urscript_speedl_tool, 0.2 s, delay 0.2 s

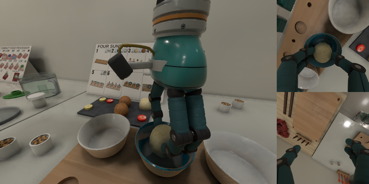R 528 -126 -72, 22 97 15, -94 25 -22, 112, tips 0 -65 145, 12 64 147, -12 63 147. L 47 131 137, 1 100 -1, -25 1 97, 37, tips 0 28 145, 12 -26 146, -12 -27 146. Base. Head 16 22. Camera 221, 0 37 93, 100 0 0

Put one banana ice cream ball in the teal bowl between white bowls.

speedl(in_tool([0.000, 0.000, 0.000, 0.00, 0.00, 0.00]), a=5) # right
rq_move(27) # right
set_thumb([0.000, 0.000, 0.000]) # right
set_index([0.000, 0.000, 0.000]) # right
set_middle([0.000, 0.000, 0.000]) # right
speedl(in_tool([-0.001, -0.001, 0.031, 0.00, 0.00, 0.00]), a=5) # left
rq_move(209) # left
set_thumb([0.000, 0.000, 0.000]) # left
set_index([0.000, 0.000, 0.000]) # left
set_middle([0.000, 0.000, 0.000]) # left
set_base([0.000, 0.000, 0.00])
set_head([0.00, 0.00])
